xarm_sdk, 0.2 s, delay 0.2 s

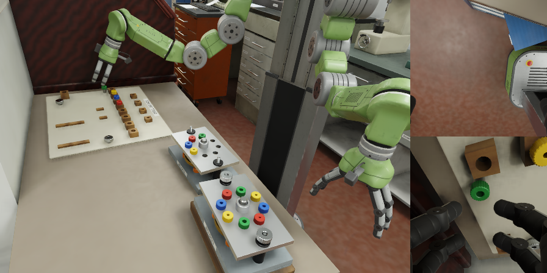R 519 -528 68, 38 -19 -91, 46 89 0, 30, tips 18 -23 146, 18 23 147, -18 22 147, -18 -23 146. L 358 466 73, 0 0 -100, 0 -100 0, 126, tips 18 74 147, 18 -74 147, -18 -74 147, -18 74 147. Base. Camera 914 590 520, -57 -63 -53, -77 64 7
right.set_servo_cartesian([519.5, -527.6, 68.1, 179.7, 25.0, 152.4])
right.set_gripper_position(199)
right.move_thumb(18.4, -22.8, 146.3)
right.move_index(18.4, 22.7, 146.7)
right.move_middle(-18.4, 22.3, 146.6)
right.move_ring(-18.4, -22.6, 146.5)
left.set_servo_cartesian([357.9, 466.1, 73.0, 180.0, 0.1, 0.0])
left.set_gripper_position(850)
left.move_thumb(18.4, 74.0, 146.6)
left.move_index(18.4, -74.1, 146.5)
left.move_middle(-18.4, -74.1, 146.5)
left.move_ring(-18.4, 74.1, 146.5)
base.move(0.0, 0.0, 0.0)

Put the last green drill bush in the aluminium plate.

right.set_servo_cartesian([519.2, -527.0, 59.9, 179.7, 24.9, 152.4])
right.set_gripper_position(200)
right.move_thumb(18.4, -22.9, 146.3)
right.move_index(18.4, 22.8, 146.7)
right.move_middle(-18.4, 22.6, 146.7)
right.move_ring(-18.4, -22.4, 146.5)
left.set_servo_cartesian([357.7, 466.3, 73.0, 179.9, 0.1, 0.0])
base.move(0.1, 0.0, 0.0)
